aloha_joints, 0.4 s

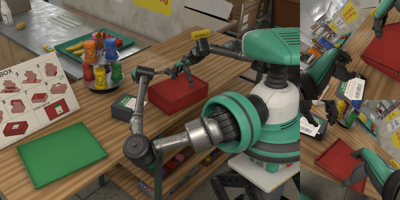R joints 81 23 -65 103 50 -95 58, 508 10 1028, -7 -1 -100, 98 17 -7, 96, tips 15 -10 123, 21 103 125, 4 103 126, -13 104 122, -27 99 105. L joints 53 56 -35 113 60 -63 17, 564 190 1038, 24 -12 -96, -87 41 -27, 37, tips 15 -21 124, 21 -73 125, 4 -73 125, -13 -73 122, -28 -76 110. Torso joints 257. Base. Camera -465 850 1820, 68 -46 -58, -56 -83 -1
[0.931, 0.976, -0.610, 1.966, 1.042, -1.095, 0.305, 0.39, 0.015, -0.021, 0.124, 0.021, -0.073, 0.125, 0.004, -0.073, 0.125, -0.013, -0.073, 0.122, -0.028, -0.076, 0.110, 1.416, 0.403, -1.131, 1.800, 0.879, -1.658, 1.015, 1.00, 0.015, -0.010, 0.123, 0.021, 0.103, 0.125, 0.004, 0.103, 0.126, -0.013, 0.104, 0.122, -0.027, 0.099, 0.105, 0.257, 0.000, 0.000, 0.000]

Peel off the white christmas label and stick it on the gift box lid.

[0.796, 1.051, -0.590, 2.222, 0.658, -1.188, 0.783, 0.38, 0.015, -0.021, 0.124, 0.022, -0.072, 0.125, 0.004, -0.073, 0.125, -0.013, -0.074, 0.122, -0.028, -0.075, 0.110, 1.416, 0.403, -1.130, 1.799, 0.881, -1.659, 1.014, 1.00, 0.015, -0.011, 0.123, 0.021, 0.103, 0.125, 0.004, 0.103, 0.125, -0.013, 0.105, 0.122, -0.028, 0.102, 0.103, 0.257, 0.000, 0.000, 0.000]
